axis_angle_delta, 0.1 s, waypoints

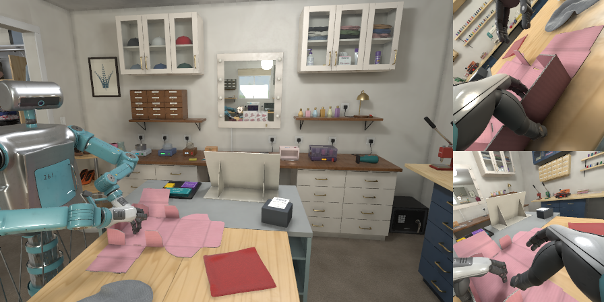R 537 -148 129, -25 75 -61, 93 35 6, 72, tips 15 3 124, 21 90 126, 4 90 126. L 458 -39 16, 2 0 -100, -97 26 -2, 76, tips 15 -2 124, 21 -92 125, 4 -93 125. Base. Camera 1005 -979 585, -12 97 -22, 99 12 -1

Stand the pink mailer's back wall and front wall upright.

right position: 2.7 1.1 0.6; rotation: 0.44 0.73 -0.53 25.6; thumb: 0.0 0.0 0.0; index: 0.0 0.0 0.0; middle: 0.0 0.0 0.0
left position: 0.0 0.1 -1.1; rotation: 0.21 0.98 -0.05 2.5; gripper: 8.2; thumb: 0.0 0.0 0.0; index: 0.0 0.0 0.0; middle: 0.1 -1.2 0.2
base: 0.0 -0.1 0.0
